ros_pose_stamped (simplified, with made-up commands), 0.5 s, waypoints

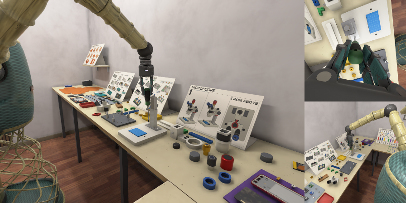R 802 -279 219, 2 -10 -99, -95 31 -5, 30. Base. Camera 461 -1110 393, 40 88 -25, 91 -41 2
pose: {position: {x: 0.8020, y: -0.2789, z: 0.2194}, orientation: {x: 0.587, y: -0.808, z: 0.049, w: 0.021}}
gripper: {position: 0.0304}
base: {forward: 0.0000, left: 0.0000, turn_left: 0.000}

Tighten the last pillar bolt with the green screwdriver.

pose: {position: {x: 0.8023, y: -0.2785, z: 0.2190}, orientation: {x: 0.921, y: -0.384, z: 0.036, w: 0.048}}
gripper: {position: 0.0182}
